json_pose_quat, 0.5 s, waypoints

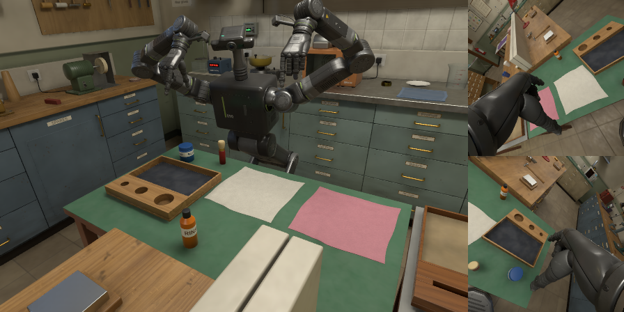R 434 -58 308, 0 1 -100, 100 0 0, 72, tips 15 -12 123, 15 105 124, 6 44 75, -10 40 66, -21 39 60. L 345 340 348, 0 0 -100, -100 0 0, 72, tips 15 12 123, 15 -106 124, 6 -44 74, -10 -40 66, -21 -38 60. Base. Camera 1244 684 556, -76 -48 -45, -51 86 -5
{"right": {"position": [0.434, -0.058, 0.308], "rotation": [0.003, -0.707, -0.707, -0.001], "gripper": 0.072, "thumb": [0.015, -0.012, 0.123], "index": [0.015, 0.105, 0.124], "middle": [0.006, 0.044, 0.075], "ring": [-0.010, 0.040, 0.066], "little": [-0.021, 0.039, 0.060]}, "left": {"position": [0.345, 0.340, 0.348], "rotation": [0.000, -0.707, 0.707, 0.001], "gripper": 0.072, "thumb": [0.015, 0.012, 0.123], "index": [0.015, -0.106, 0.124], "middle": [0.006, -0.044, 0.074], "ring": [-0.010, -0.040, 0.066], "little": [-0.021, -0.038, 0.060]}, "base": [0.000, 0.000, 0.000]}

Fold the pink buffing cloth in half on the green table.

{"right": {"position": [0.434, -0.056, 0.309], "rotation": [0.002, -0.707, -0.707, -0.001], "index": [0.015, 0.106, 0.124], "middle": [0.006, 0.044, 0.074], "ring": [-0.010, 0.040, 0.067]}, "left": {"position": [0.345, 0.343, 0.348], "rotation": [0.000, -0.707, 0.707, 0.000], "index": [0.016, -0.106, 0.124], "ring": [-0.010, -0.040, 0.067], "little": [-0.020, -0.039, 0.060]}, "base": [0.005, 0.099, -0.012]}
